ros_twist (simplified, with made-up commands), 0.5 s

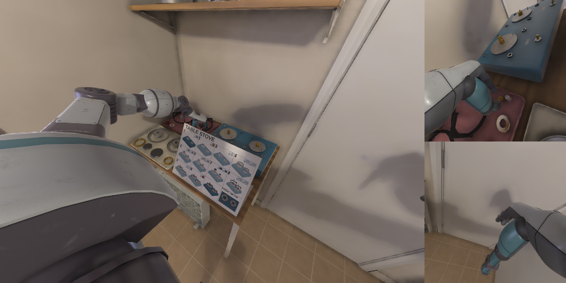R 672 -287 247, 0 0 -100, 100 0 0, 119, tips 21 -14 152, 30 130 154, 6 130 155. L 617 696 51, 0 0 -100, -86 50 0, 10, tips 21 -36 153, 23 -80 155, 9 -54 93. Base. Head 45 42. Camera 97 59 688, 53 53 -67, 71 -71 0

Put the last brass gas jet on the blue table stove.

right_twist: {linear: {x: 0.000, y: 0.000, z: 0.000}, angular: {x: 0.00, y: 0.00, z: 0.00}}
right_gripper: {position: 0.119}
right_thumb: {thumb_x: 0.000, thumb_y: 0.000, thumb_z: 0.000}
right_index: {index_x: 0.000, index_y: 0.000, index_z: 0.000}
right_middle: {middle_x: 0.000, middle_y: 0.000, middle_z: 0.000}
left_twist: {linear: {x: 0.000, y: -0.004, z: -0.049}, angular: {x: 0.00, y: 0.00, z: 0.00}}
left_gripper: {position: 0.010}
left_thumb: {thumb_x: 0.000, thumb_y: 0.000, thumb_z: 0.000}
left_index: {index_x: 0.000, index_y: 0.000, index_z: 0.000}
left_middle: {middle_x: 0.000, middle_y: 0.000, middle_z: 0.000}
cmd_vel: {linear: {x: 0.000, y: 0.000}, angular: {z: 0.000}}
head: {pan: 0.00, tilt: 0.00}
